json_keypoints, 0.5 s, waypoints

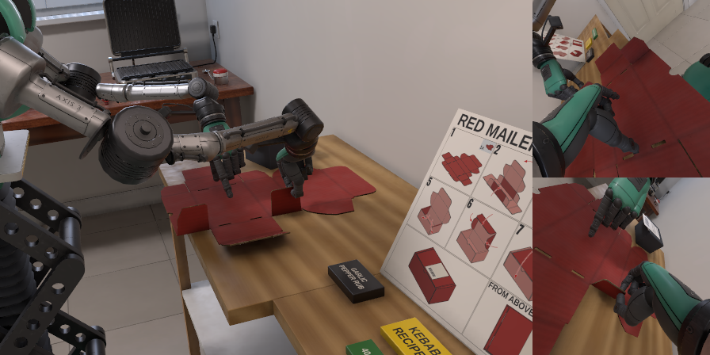R 574 -71 39, 12 1 -99, 4 100 2, 0, tips 17 37 107, 19 53 108, 6 43 74, -10 40 66, -21 39 60. L 454 79 33, 6 -1 -100, -3 100 -1, 69, tips 15 10 123, 15 -104 124, 6 -43 74, -10 -41 66, -21 -39 59. Base. Camera 199 -1184 543, 25 90 -36, 95 -30 -8
{"right": {"points": [560.0, -72.0, 157.9, 573.7, -80.6, 38.6, 574.4, -60.6, 38.9], "thumb": [17.4, 36.5, 106.6], "index": [18.9, 52.7, 108.5], "middle": [6.2, 43.2, 74.5], "ring": [-9.9, 40.1, 66.5], "little": [-21.1, 38.6, 59.8]}, "left": {"points": [447.2, 80.1, 152.5, 452.8, 123.5, 32.3, 455.9, 34.9, 33.2], "thumb": [15.4, 10.2, 123.5], "index": [15.4, -103.6, 124.5], "middle": [6.1, -43.3, 73.9], "ring": [-9.7, -40.6, 65.6], "little": [-21.4, -39.2, 59.5]}, "base": [0.0, 0.0, 0.000]}

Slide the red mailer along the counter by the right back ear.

{"right": {"points": [558.9, -100.8, 157.3, 572.5, -109.7, 38.0, 573.3, -89.4, 38.3], "thumb": [19.1, 48.4, 100.2], "index": [21.3, 41.4, 101.1], "middle": [6.3, 43.3, 69.0], "ring": [-9.8, 40.0, 61.1], "little": [-20.2, 39.8, 54.5]}, "left": {"points": [447.1, 79.8, 152.2, 452.5, 123.5, 32.1, 456.3, 34.9, 32.8], "thumb": [15.3, 10.2, 123.5], "index": [15.3, -103.6, 124.7], "middle": [6.1, -43.3, 74.0], "little": [-21.2, -39.2, 59.6]}, "base": [-0.1, 0.2, 0.000]}
